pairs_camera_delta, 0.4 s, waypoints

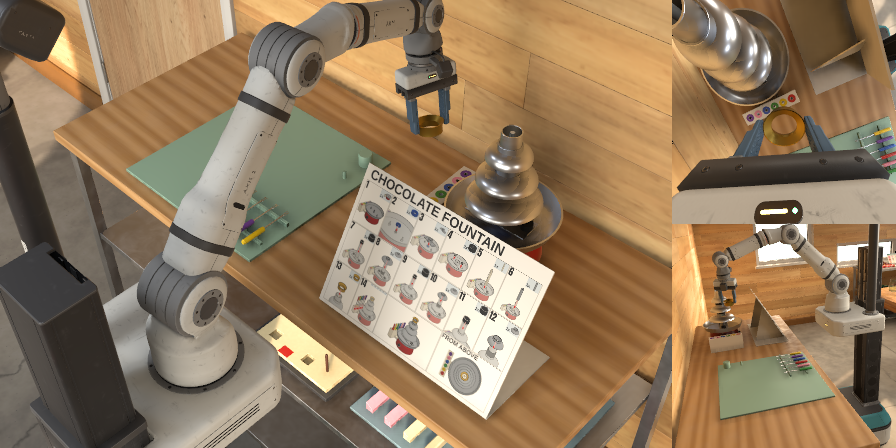R 184 -200 1818, 13 83 54, -89 33 -30, 57. Base. Camera 1384, -3 -73 -68

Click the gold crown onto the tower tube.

position x=+94 y=-17 z=-70 rotation rx=-2.7 ry=+0.8 rz=-1.4 grip=-6 | base forward=+0 left=+0 turn_left=+0.0
